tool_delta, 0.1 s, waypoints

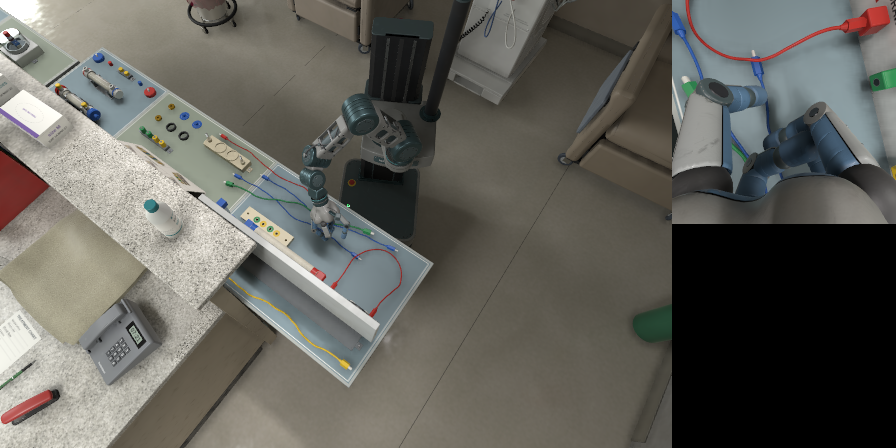R -50 1372 572, 24 85 -47, -96 28 1, 50, tips 0 -39 157, -16 0 125, 0 30 157, 23 0 96. Base. Camera 2247, -3 91 41, 100 3 0

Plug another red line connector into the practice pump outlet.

R465517485519493481500t500499499i496500495m500500500r501500503 B500500500
